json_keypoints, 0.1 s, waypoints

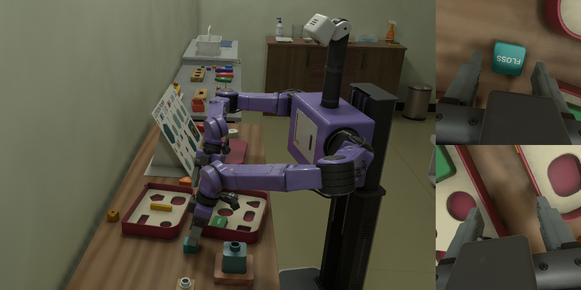R 496 47 871, 20 25 -95, 78 -62 0, 68. L 569 275 838, 28 -7 -96, -24 -97 0, 64. Base. Camera 724 1369 1617, -18 -90 -40, -98 19 3
{"right": {"points": [472.1, 17.4, 984.5, 461.6, 74.9, 870.8, 530.5, 20.1, 870.9]}, "left": {"points": [534.7, 283.6, 952.4, 558.7, 234.7, 837.6, 578.7, 315.9, 837.7]}, "base": [0.0, 0.0, 0.000]}

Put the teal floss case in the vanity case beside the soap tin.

{"right": {"points": [481.5, -44.1, 984.8, 475.2, 13.3, 870.7, 539.2, -47.3, 870.7]}, "left": {"points": [540.0, 282.1, 932.2, 563.5, 232.9, 817.5, 584.2, 313.9, 817.4]}, "base": [0.7, 0.0, 0.000]}
